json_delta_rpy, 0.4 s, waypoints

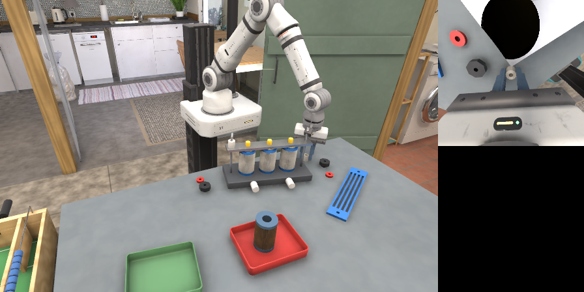R 558 122 19, -1 0 -100, -74 -67 1, 21. Camera 1187 -577 583, -76 40 -51, 46 89 0

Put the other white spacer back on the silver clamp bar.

{"arm": {"position": {"x": 19.3, "y": -27.4, "z": 137.7}, "rotation": {"roll": -0.3, "pitch": 0.0, "yaw": 16.7}, "grip": 0.00}}
